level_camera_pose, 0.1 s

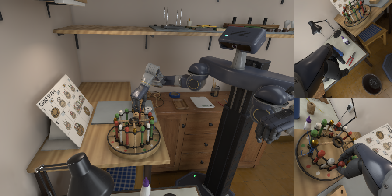R -26 494 857, -1 100 -2, -67 -2 -74, 14, tips 15 31 124, 24 60 127, 6 61 126, -10 42 56, -22 42 51. L 447 408 503, 0 100 1, 100 0 -6, 7, tips 15 -31 125, 15 -62 125, 6 -44 74, -10 -41 66, -21 -39 59. Base. Camera 639, 1 44 90, 100 -3 0
R494624464499600498433498426014t500500500i500500500m500500500r500500500l500500500 L612602376500600501600500494007t500500500i500500500m500500500r500500500l500500500 B500500500

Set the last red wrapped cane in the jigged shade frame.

R494621464499600498433498426019t500497500i500504499m500504500 Li499500500
